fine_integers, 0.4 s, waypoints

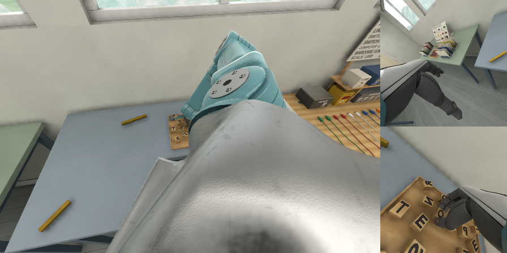R 258 -603 31, 0 0 -100, 36 -93 0, 24, tips 15 28 124, 24 66 126, 7 67 125. L 407 309 380, 0 0 -100, -100 0 0, 96, tips 15 12 123, 21 -106 124, 4 -106 125. Base. Head -70 51. Camera 48 -72 686, 22 -60 -77, -94 -34 0
25805,-60336,3069,30873,5811,-35,2361,1484,2782,12441,2381,6562,12587,650,6724,12516,40668,30947,37957,-22216,22213,3,9600,1519,1199,12310,2119,-10568,12423,409,-10621,12529,0,0,0,-12194,8834

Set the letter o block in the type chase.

25800,-60328,4005,30872,5811,-36,861,1671,4183,12047,2275,5746,12390,643,6109,12336,40672,30944,37962,-22216,22212,3,9600,1518,1198,12310,2120,-10565,12424,409,-10619,12530,5,4,1,-12163,8827
